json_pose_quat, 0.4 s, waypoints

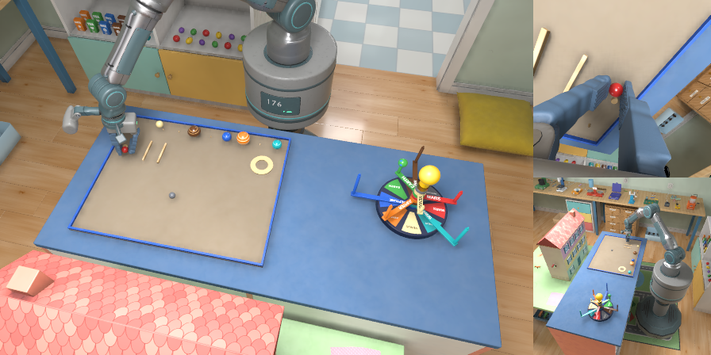R 514 -442 37, 6 -15 -99, 36 -92 16, 19. Base. Camera 1154 190 1009, -54 -14 -83, -22 97 -1
{"arm": {"position": [0.514, -0.442, 0.037], "rotation": [0.080, 0.980, 0.184, 0.014], "gripper": 0.019}, "base": [0.000, 0.000, 0.000]}

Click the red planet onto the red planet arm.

{"arm": {"position": [0.515, -0.294, 0.074], "rotation": [0.075, 0.963, 0.258, 0.018], "gripper": 0.010}}
